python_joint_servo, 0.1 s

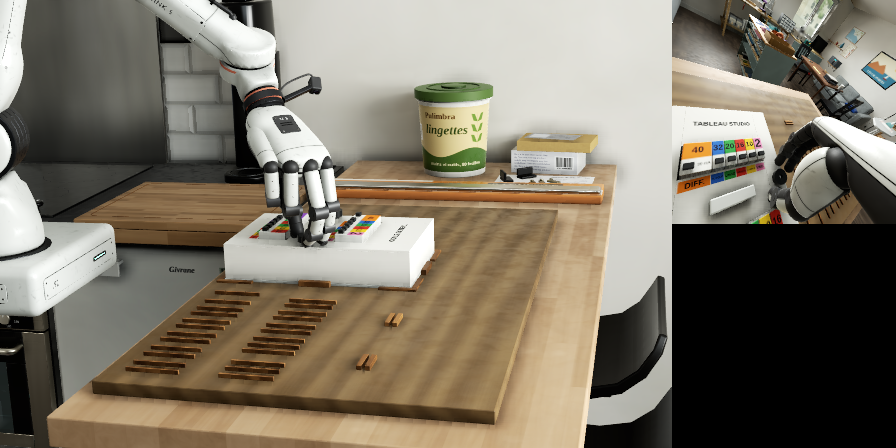R joints -16 7 122 -63 51 83, 574 36 102, -1 0 -100, 69 -72 -1, 36, tips 22 38 177, 34 95 178, 9 95 178, -14 57 94, -31 56 85. Torso joints 582. Base. Camera 1034 -1577 544, -24 94 -25, 97 24 -4
arm.servo_j([-0.275, 0.121, 2.134, -1.097, 0.887, 1.454])
arm.gripper.move(0.036)
arm.move_thumb(0.022, 0.038, 0.177)
arm.move_index(0.034, 0.095, 0.178)
arm.move_middle(0.009, 0.095, 0.178)
arm.move_ring(-0.014, 0.057, 0.094)
arm.move_little(-0.031, 0.056, 0.085)
torso.move(0.582)
base.move(0.000, 0.000, 0.000)

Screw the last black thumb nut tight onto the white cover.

arm.servo_j([-0.188, 0.037, 2.237, -1.015, 0.561, 1.212])
arm.move_middle(0.009, 0.096, 0.178)
arm.move_ring(-0.014, 0.057, 0.093)
arm.move_little(-0.030, 0.055, 0.084)
